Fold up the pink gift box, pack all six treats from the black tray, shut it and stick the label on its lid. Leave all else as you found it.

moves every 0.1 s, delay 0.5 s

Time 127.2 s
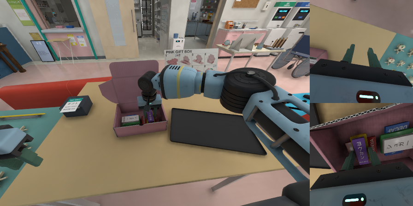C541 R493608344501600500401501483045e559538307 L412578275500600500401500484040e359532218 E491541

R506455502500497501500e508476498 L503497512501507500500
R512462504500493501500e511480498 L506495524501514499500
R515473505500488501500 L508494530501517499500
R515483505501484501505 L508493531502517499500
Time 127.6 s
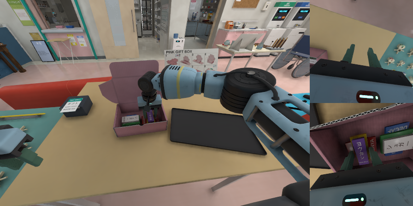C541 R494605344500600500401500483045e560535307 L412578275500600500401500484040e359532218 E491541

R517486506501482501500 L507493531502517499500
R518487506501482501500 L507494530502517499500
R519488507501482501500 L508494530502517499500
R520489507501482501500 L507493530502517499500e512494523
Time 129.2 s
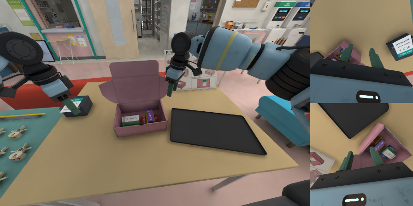C541 R523573354491600501454497411050e585523303 L424567323508600503430503571050e379525256 E491541

R501494519501482501500 L503497531502517499500
R498496521501482501500 L502499531502517500500
R496497523502482502500 L501499532502517500500
R496497521502483501500 L500499529502516500500
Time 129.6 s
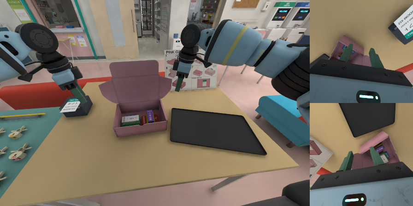C541 R529568359489599500480498402050e586523302 L427565336511599503450503587050e388524265 E491541

R498498513501489500500 L500500518501510500500
hold
L499500500501500500500
R500499500 L500500500501500500500
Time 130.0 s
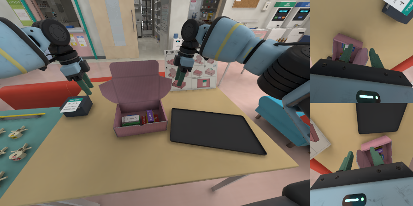C541 R528566368487599498507499400050e576524305 L428564349513599502474501597050e402525274 E491541

hold
hold
hold
hold
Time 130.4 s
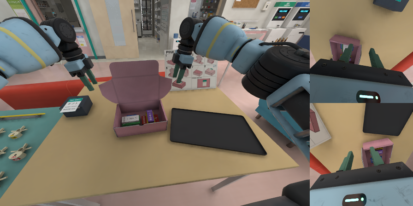C541 R528565371487599497517500401050e570525305 L428564354514599502483500599050e409525278 E491541

R488505500498500500500 L511504503498499500500
R476510501497500500500 L522508506497499500500
R475510500 L523508506
R483505499499500500500 L516505504
R491501498 L509502501
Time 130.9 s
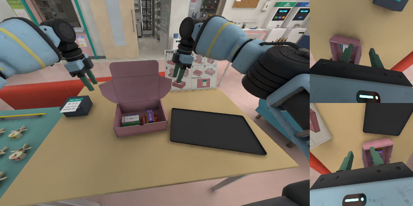C541 R528565371487599498517500401050e570524305 L428564354514599502483500599050e409525278 E491541

hold
hold
R500500501500500500497 L500500501500500499497
hold
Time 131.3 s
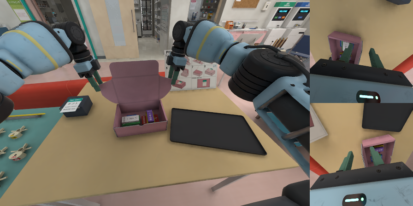C541 R520568371487599495517497402050e560526305 L435567356514599500482503598050e417527281 E491541

R500500500500500500497 L500500500500500500497
hold
R500500500500500500497 L500500500500500500497
hold
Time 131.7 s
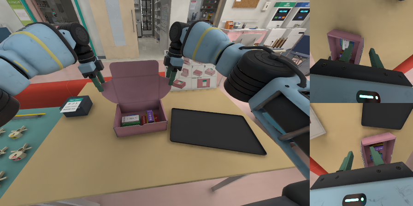C541 R518569371487599495517497402050e559526306 L437567356514599500482503598050e417527281 E491541

R500500500500500500497 L500500500500500500497
hold
R500500500500500500497 L500500500500500500497
hold
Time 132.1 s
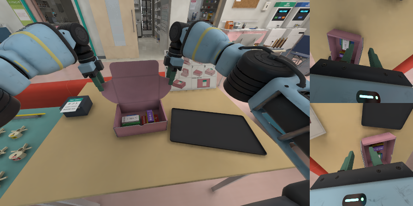C541 R518569371487599495517497402042e559526306 L437567356514599500482503598041e418527281 E491541

R500500500500500500497 L500500500500500500497
hold
R500500500500500500497 L500500500500500500497
hold
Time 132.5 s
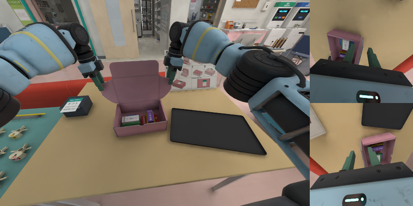C541 R518569371487599495517497402036e559526306 L437567356514599500482503598035e418527281 E491541

R500500500500500500497 L500500500500500500497
hold
R500500500500500500497 L500500500500500500497
hold
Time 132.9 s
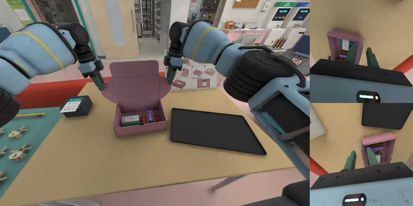C541 R518569371487599495517497402030e559526306 L437567356514599500482503598029e418527281 E491541

R500500500500500500497 L500500500500500500497
hold
R500500500500500500497 L500500500500500500497
hold
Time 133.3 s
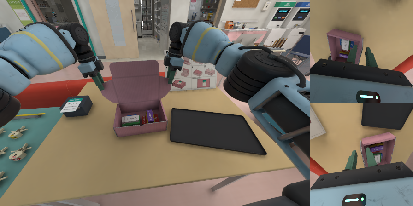C541 R518569371487599495517497402024e559526306 L437567356514599500482503598023e418527281 E491541

R500500500500500500497 L500500500500500500497
hold
R500500500500500500497 L500500500500500500497
hold
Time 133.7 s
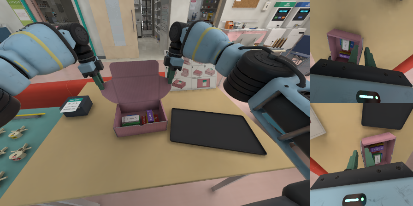C541 R518569371487599495517497402018e559526306 L437567356514599500482503598017e418527281 E491541

R500500500500500500497 L500500500500500500497
hold
R500500500500500500497 L500500500500500500497
hold
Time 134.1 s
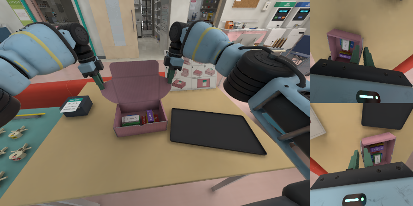C541 R518569371487599495517497402012e559526306 L437567356514599500482503598011e418527281 E491541

R500500499500501500500 L500500499500499500500
R501500496502507501500 L501500495501493501500e483496493
R501499491504514501497e538493500 L502500491503486501500
R501499488504517501500 L503500488504483501507
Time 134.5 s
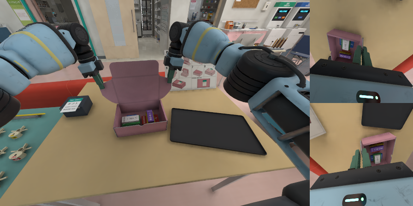C541 R518569371487599494517497402003e559526306 L437567356514599500482503598003e418527281 E491541

R500500487504518501500 L504500487504482500500
R500500487504519502507 L505501487504481500500
R500500487504519502500 L506501488504481499500
R498501488504519502500 L506502488504481499500
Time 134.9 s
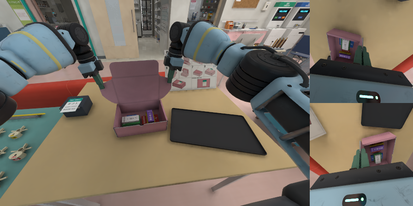C541 R518569370486599497510499401002e567525306 L437567355514599502475501597002e411526279 E491541

R497501488504519503500 L506502489504482499500
R497502488504519503500 L507502490504482499500e489494491
R497502488504519503500 L508502490504481498500
R496502489504518504500e511493495 L508503490505481498500
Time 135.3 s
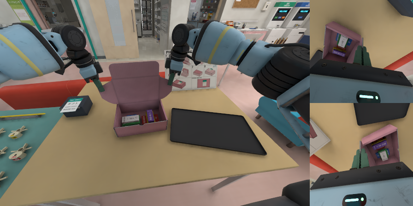C541 R519569364485599508483505402002e581524304 L439567350511599513450494586003e399525273 E491541

R495502489504518504500 L508503491505482498500
R494502490503519504500 L508503492504482497500
R494503490503519505500 L509504492504482497500
R494503490504518505500 L509504493505482497500
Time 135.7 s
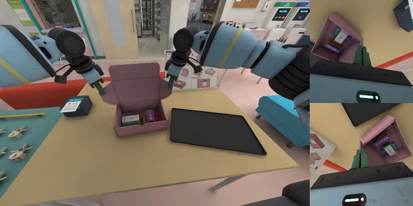C541 R518570359485597518456510411002e588523302 L441568345507597522428490569003e393523269 E491541

R494503491504518505500 L509504493505482496500
R493503492503518505500 L509504494505482496500
R492504492503518506500 L509505494505482496500e502498501
R492504492503518506500 L510506495505483495500e502498501
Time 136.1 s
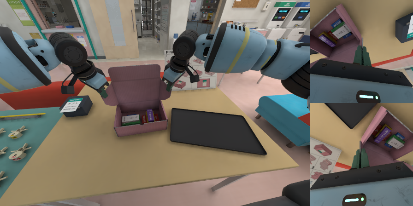C541 R516571354486595528432511427002e591521300 L445569341503595531412488545003e391523267 E491541

R492504493503518506500 L510506496505483495500e503499502
R492504494503517506500 L510506496505482495500e505501504
R491503495503517507500e493497502 L510505497505482494500e506501504
R492503495503517507500 L510505498505483494500e507500505
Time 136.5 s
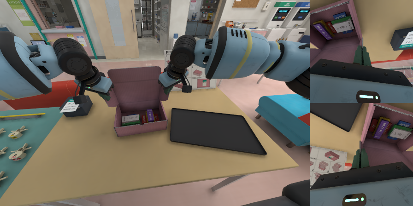C541 R514572350488592537414509449002e591520300 L448570338498592539402490518003e391522266 E491541

R492503495503517507500 L509504498505484494500
R495507494507512506500 L507508496508489497500
R498510492512504504500 L504512492513496500500
R501513490515500503500 L502514490515500502500
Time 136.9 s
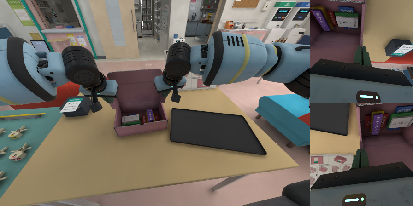C541 R510574347491589545404503474002e589520300 L452572336493589545400497491003e393522268 E491541

R501514490515500503500 L502515490515500503500
R501515492515500503500e500510502 L502516491515500503500
R501515493516500502500e498509503 L502517492515501503500
R501515493515500502500 L501517493514501503500
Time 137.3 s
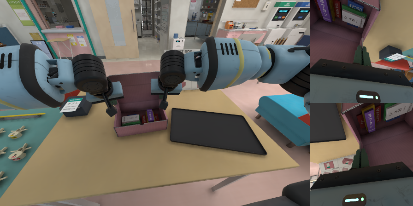C541 R508577344493584554400495494002e588521301 L456575335488583554404505471003e393523268 E491541

R501516494515500502500 L501517494514500502500
R501516496515500502500 L501518495515500502500
R500516496515500502500 L501518496514501503500e508518507
R502513497512497498500 L499514496510503506500e506509505
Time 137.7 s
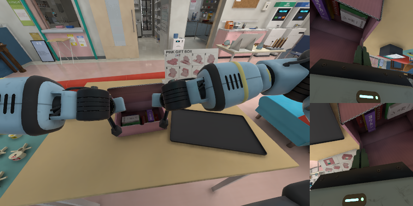C541 R509584340489566574401492492002e589525302 L456582331484566574404508473003e392528269 E491541

R504508499508494493500 L497510497505506509500e501502501
R503503501504496493500 L497505498501505508500
hold
R500500500500500499500 L500502500
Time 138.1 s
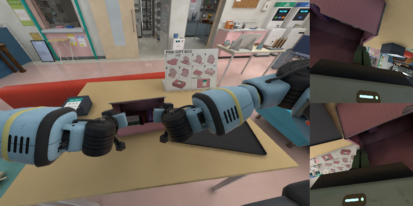C541 R509590338486549586401490490002e586534304 L457588329483549586404510475003e394536271 E491541

hold
R500500500500500499516
hold
hold
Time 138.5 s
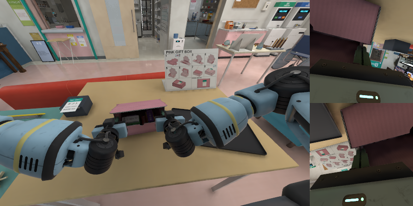C541 R510593338484541590401497484002e586535304 L455591328483540590402502481003e395536272 E491541

hold
hold
R502496491
R504491481500499499500e501493499
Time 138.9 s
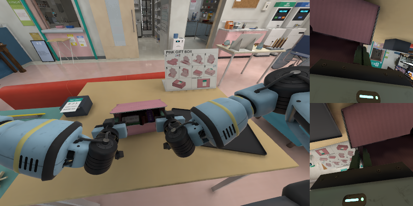C541 R510593338484541590401498483018e586535304 L456591328483540590402502481003e395536272 E491541

R505490480500494498500e510490496
R506493485500487499500e526488491
R512496493500483500500e546493483
R519498498500481500500e561503473
R524498502500481500500e568511463 Le499501499
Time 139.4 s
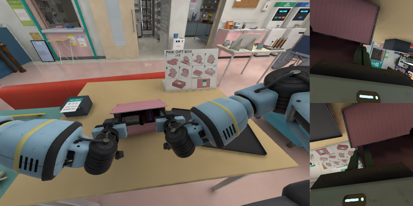C541 R511592335484541590401498483018e587534304 L456591328483540590402502481003e395536272 E491541

R526499504500481499540e565516455
R525500506500481499540e556514453
R523501507500482500540e545510456
R516500510497483500540e528500469
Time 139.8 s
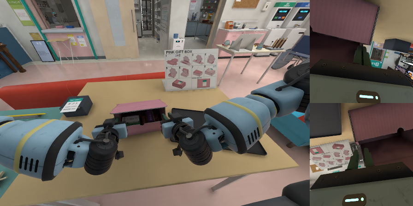C541 R515588329467541585407499464018e604531297 L456590328483540590402502481003e395536272 E491541

R509501513492485500540e509484486 Le501500500
R501501516488486500540
R495500518487488499531
R494499516489491499500
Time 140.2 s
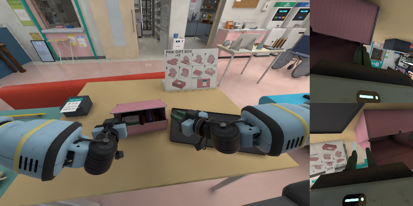C541 R525588331445542573420499440041e628537278 L456591328483540590402502481003e394537272 E491541

R496500512492494499500
R497499510494495500500
R495496510495495501500
R496498509495495500500e488492508
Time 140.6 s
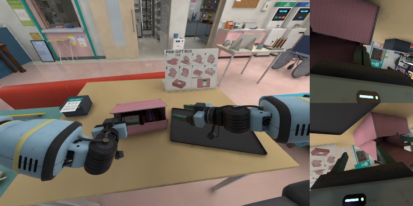C541 R528588337431549553435490425099e627526277 L456590328483540590402501481003e395536272 E491541

R497502511492494499500e487498511
R496504517487491498500e481502517
R494503521485489498500e476506521
R493500522486489498500e474510522
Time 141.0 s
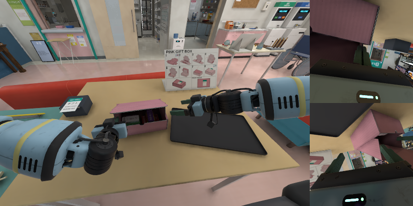C541 R527588342427555540442482420108e618515282 L456590328483540590402501481003e395536272 E491541

R493499522486489499500e471515524
R493498521486488499500e468519524
R493499519486489499500e465523524
R492499516486489499500e461526522
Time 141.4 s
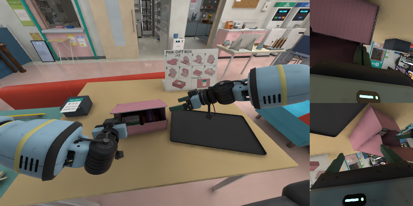C541 R525588349424560524451471418108e611516289 L456591328483540590402501481003e395537272 E491541

R484500512488491500500e460527520
R470502507493494500500e462524514
R459503502497497500500
R452503496
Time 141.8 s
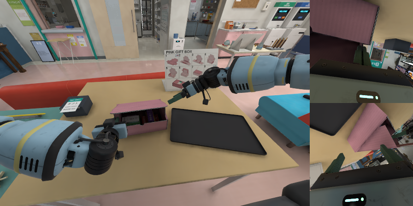C541 R522587358423564497465454418108e597524299 L456591328483540590402501481003e395537272 E491541

R449505491
R448504491
R461505491
R482505492
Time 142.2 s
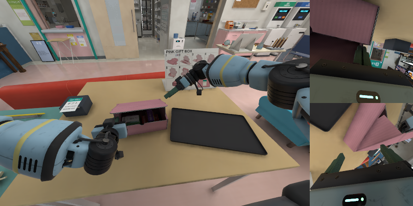C541 R512588362425563479474443422108e580533305 L456591327483540590402501481003e395536272 E491541

R498504495 L500501500499500500516
hold
hold
hold
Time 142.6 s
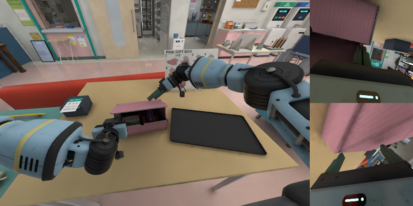C541 R490590358425563478474442422108e570534307 L456591328483540590402501481003e395537272 E491541

L501497494
L503492483
L505492477498501500500e501493500
L506496478493501499500
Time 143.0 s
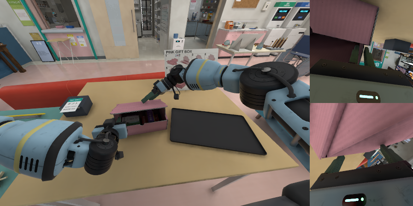C541 R488591357425562479474442422108e571534307 L456591327483541590402501481019e395537272 E491541

L508500479487501499500
L509499480483500498500
L511498480482500497500e500487499
L512496482482500497500
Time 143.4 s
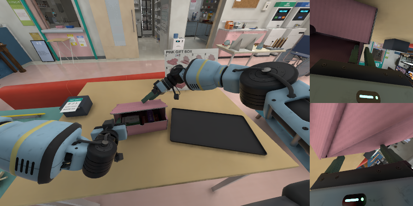C541 R488591356425562479474442423108e571534307 L456589323484541590402501481019e394535272 E491541

L513495485482500497500
L512495488481500496500
L513493490481500496540
L513492490481500497540
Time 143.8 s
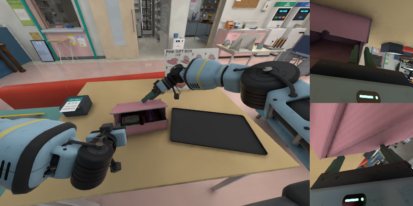C541 R488590356425562478474442423108e571534306 L460588313486559580402500482019e394531271 E491541

L513492490482500497540e506491502
L513491492482500496540e507492502
L514490494482500496536
L515488496481500497500
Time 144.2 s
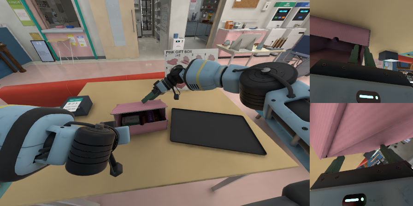C541 R488591357425562478474442423108e571534307 L465587307489579561402500482019e395528271 E491541

L516487498481500497500
L517486500482500497500
L517486501482500497500
L517485502482500497500
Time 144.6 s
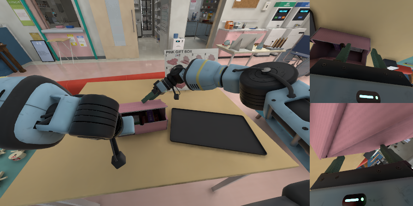C541 R488591356425562478474442423108e571534307 L471582303494593537402500483076e399524272 E491541

L517486503482500496500
L519486505482500496500
L520486506482500497500
L520485507482500497500
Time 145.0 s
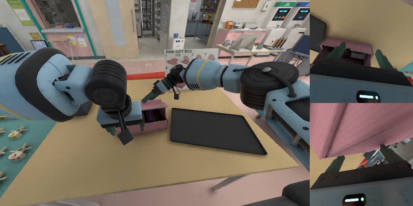C541 R488590356425562478474442423108e571534307 L478576303498599510402500483090e406524276 E491541

L520485508482500497500
Re500501500 L520485508482500497500e538500507
L515489506486500498500e529496503
L507495503493500499500
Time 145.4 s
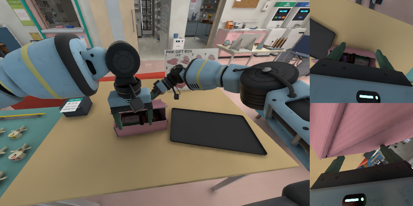C541 R488590356425562478474442423108e571534307 L486570304503598482402500483090e417526281 E491541

hold
L500500500
hold
L500504504
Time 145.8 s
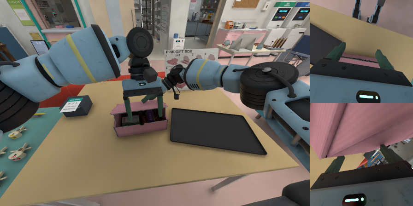C541 R488591357425562478474442423108e571535307 L495564308508589455401500483090e431527284 E491541

L499512510498500499500
L500521510500500499500
L501526503507500501500
L500525498512500502500
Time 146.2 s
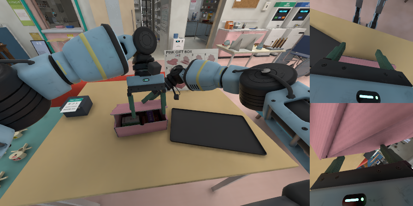C541 R488591356425562478474442423108e571535307 L496563308508588453401500483090e432526284 E491541

L499519500513500502500
L499515504512500502500e489495498
L499514506512500502500
L499519508514500502500
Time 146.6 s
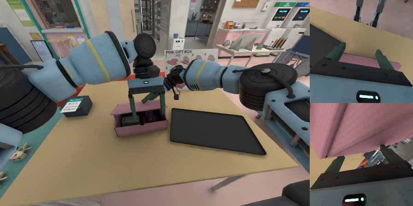C541 R488591357425563479474442422109e571535307 L496569311508588454401500483091e433530285 E491541

L498526512517499503500
L496530518518499503500
L495529522516500503500
L494522525512500502500
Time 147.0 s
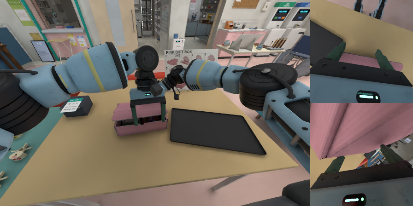C541 R489591358425563480474444421109e571534307 L496577310505596472401500483091e428529284 E491541

L495514524507499501500
R499503495499499499500 L495508523e505501501
R499504496 L496504521
L497501516
